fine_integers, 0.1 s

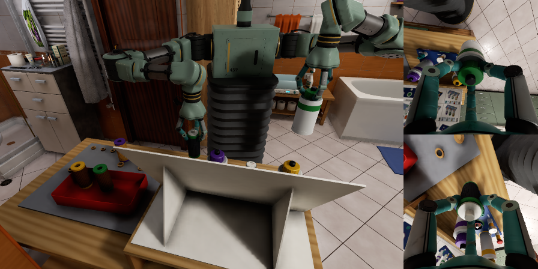R 390 -224 188, 1 0 -100, -26 97 -1, 37, tips 0 -28 145, 22 13 145, -22 14 145. L 388 183 353, -1 0 -100, -38 93 0, 38, tips 0 25 144, 22 -13 145, -26 -14 145. Base. Camera 1042 -192 626, -83 0 -55, 1 100 -2
39002,-22435,18832,-4136,31093,-78,3678,0,-2757,14545,2217,1318,14516,-2200,1351,14501,38829,18329,35316,6002,-30765,-11,3763,0,2498,14421,2214,-1306,14464,-2636,-1382,14482,0,0,0

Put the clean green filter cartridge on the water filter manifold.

39806,-15632,21100,-4160,31121,-20,2209,0,-815,13648,-223,-186,13068,214,-128,13062,38813,18335,35378,6003,-30771,-14,2293,-200,195,13315,-1467,26,11964,1674,710,11179,1,-6,-1
